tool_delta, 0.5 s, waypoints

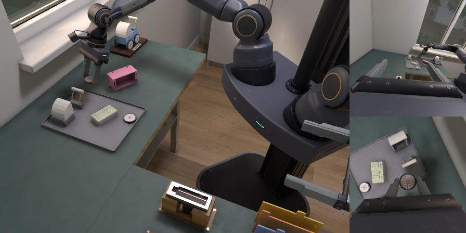R -296 621 859, -26 92 -27, -72 0 69, 47. L 223 365 303, -87 7 48, 47 -15 87, 110. Camera 724, 2 69 73, 100 -3 0

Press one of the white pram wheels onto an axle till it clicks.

R442504460484500539490 L500500500500500500500
